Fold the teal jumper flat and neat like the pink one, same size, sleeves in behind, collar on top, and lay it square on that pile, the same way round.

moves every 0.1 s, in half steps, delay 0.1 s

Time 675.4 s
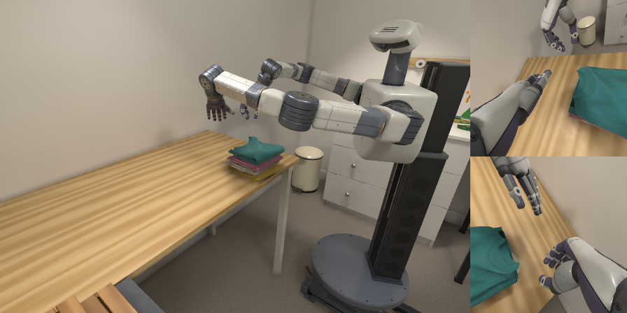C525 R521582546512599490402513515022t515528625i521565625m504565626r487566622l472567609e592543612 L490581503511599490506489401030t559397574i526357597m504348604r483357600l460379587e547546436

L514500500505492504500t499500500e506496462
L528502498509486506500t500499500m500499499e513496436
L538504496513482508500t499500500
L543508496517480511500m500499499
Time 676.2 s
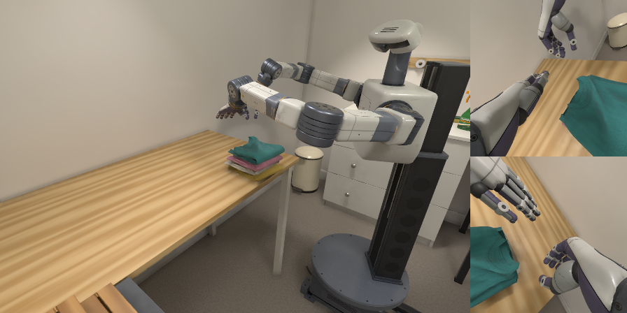C525 R521582546512599490402513515022t515528625i521565625m504565626r487566622l472567609e592543612 L505585503497599510534510407031t555396574i526357597m504345600r482355597l460378586e556548407

L544528497518474512500e532500447
L539530498518474512500e530506454
L539534498518474512500e527512458
L537538497519476511500e523520466
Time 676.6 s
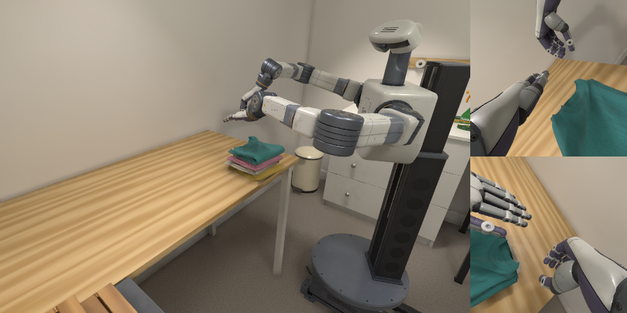C525 R521582546512599490402513515022t515528625i521565625m504565626r487566622l472567609e592543612 L513592503484596521550526417031t555396574i526357597m504345600r482355597l460378586e563549396

L535540498518476512500
L531542499518474512500
L528542498518474512500
L525542498518474512500
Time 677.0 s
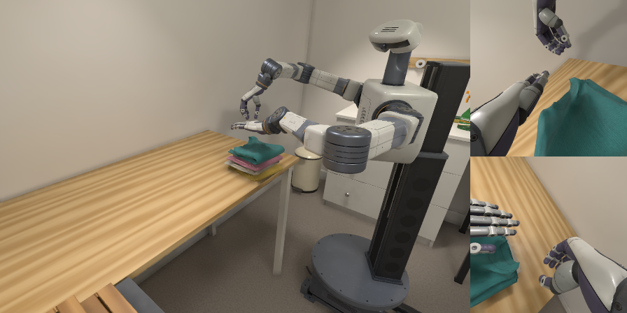C525 R521582546512599490402513515022t515528625i521565625m504565626r487566622l472567609e592543612 L520600503471591530561541432031t555396574i526357597m504345600r482355597l460378586e566560391

L522544497516476513500
L518546498514486510500
L513552498506498506500
L509552499501504502500e506524498
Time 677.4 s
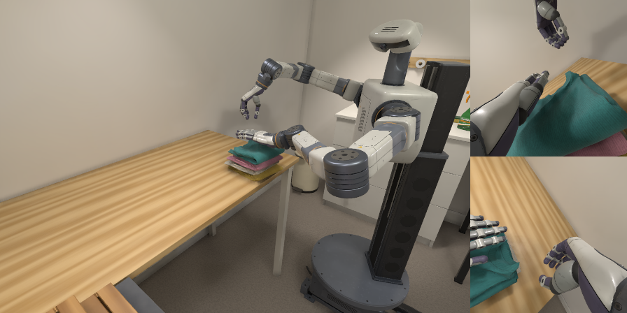C525 R521582546512599490402513515022t515528625i521565625m504565626r487566622l472567609e592543612 L524610503461586534564552443031t555396574i526357597m504345600r482355597l460378586e568573390

L507546500500506500500
L504530499
hold
hold
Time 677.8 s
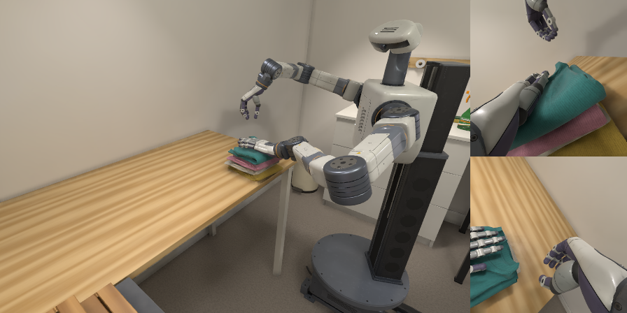C525 R521582546512599490402513515022t515528625i521565625m504565626r487566622l472567609e592543612 L525617503462586535563552442031t555396574i526357597m504345600r482355597l460378586e569576390

L500500500
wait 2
L500502500
L500506500
L500510500
L500512500
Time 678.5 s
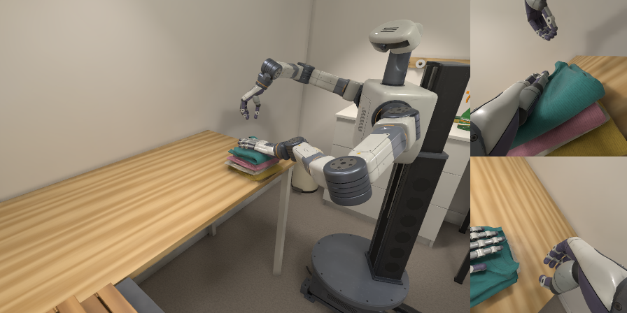C525 R521582546512599490402513515022t515528625i521565625m504565626r487566622l472567609e592543612 L525618503462586535563552442031t555396574i526357597m504345600r482355597l460378586e569576390

L498512501
L498512501t501500500
L500512500
L500514500
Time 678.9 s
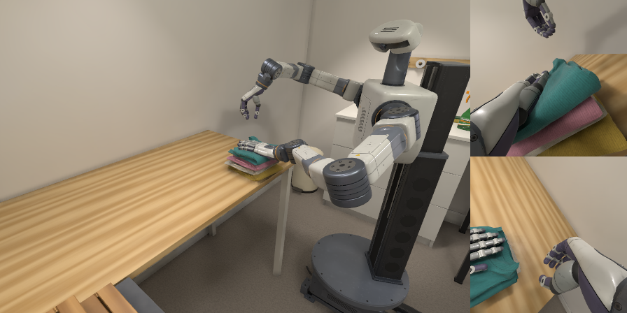C525 R521582546512599490402513515022t515528625i521565625m504565626r487566622l472567609e592543612 L525620503462586535563552442031t556396574i526357597m504345600r482355597l460378586e569578390

L498512501
L498510501
L498510501
L498510501
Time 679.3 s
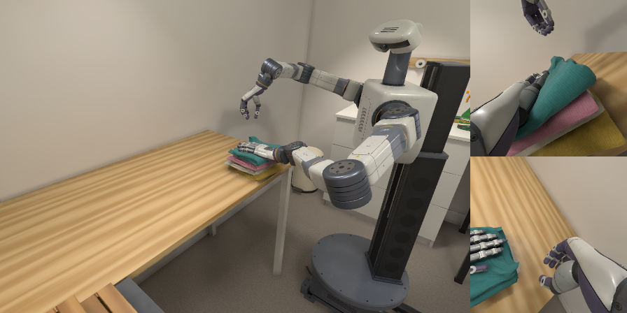C525 R521582546512599490402513515022t515528625i521565625m504565626r487566622l472567609e592543612 L525622503462586535563552442030t556396574i526357597m504345600r482355597l460377585e569579390

L500510500
L500512500
hold
L498512501l501499499
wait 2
L498512501
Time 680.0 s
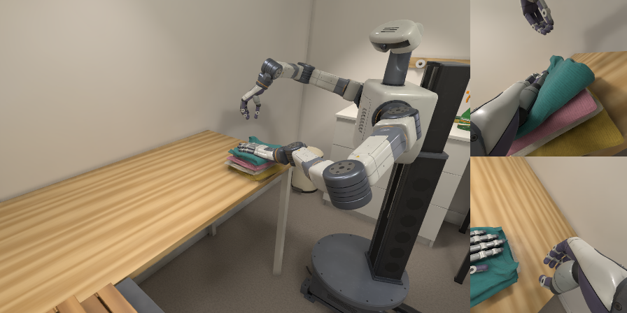C525 R521582546512599490402513515022t515528625i521565625m504565626r487566622l472567609e592543612 L525622503463586535563551442030t556396574i526357597m504345600r482355597l461377585e569579390

Ll500501501
Lt500500501
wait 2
Lt497499500l499500500
Lt496499500
Lt497499500
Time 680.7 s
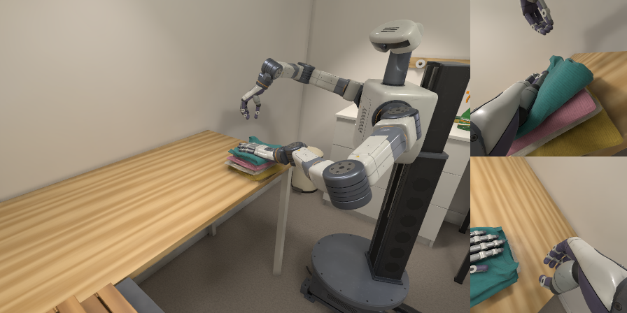C525 R521582546512599490402513515022t515528625i521565625m504565626r487566622l472567609e592543612 L525622503463586535563551442029t553395574i526357597m504345600r482355597l460377585e569579390

Lt502501500
hold
Lt504502501
hold
Lt503501501
L498500501
L498486501
